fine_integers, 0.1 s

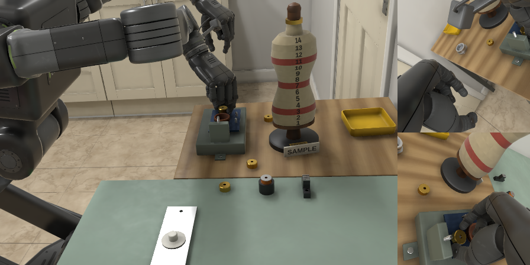R 474 32 59, 0 0 -100, 77 -63 0, 13, tips 15 27 124, 16 67 126, 6 44 72, -10 40 64, -22 40 58. L 457 242 139, 0 0 -100, -86 51 0, 16, tips 15 -25 124, 15 -68 125, 7 -44 74, -10 -40 66, -22 -39 59. Base. Camera 560 -923 518, -14 87 -48, 99 10 -10
47406,3178,5880,-28377,-13423,-30,1319,1515,2731,12446,1556,6697,12575,631,4403,7197,-975,3985,6447,-2170,3984,5801,45682,24202,13926,15466,-27319,41,1591,1528,-2510,12439,1520,-6836,12548,658,-4366,7418,-1002,-4036,6574,-2152,-3925,5942,0,0,0

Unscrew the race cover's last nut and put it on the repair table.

47350,3191,5931,-29735,-10336,100,0,1521,3221,12446,1554,6104,12573,593,4347,7436,-977,3985,6525,-2061,3888,5925,45659,24222,13888,15462,-27316,52,1560,1541,-2532,12439,1508,-6792,12540,654,-4376,7439,-1004,-4035,6544,-2128,-3927,5946,3,4,4
